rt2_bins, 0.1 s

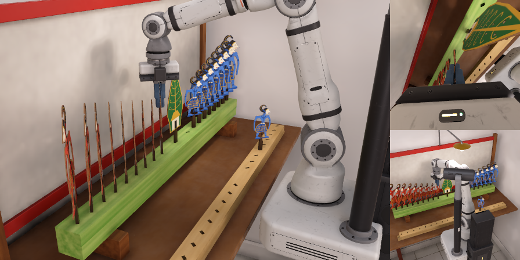R 516 117 1095, -1 1 -100, -78 -62 0, 2. Base. Camera -90 1073 1468, 42 -82 -38, -89 -46 0

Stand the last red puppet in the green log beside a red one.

0 128 128 126 128 128 128 255 128 128 128
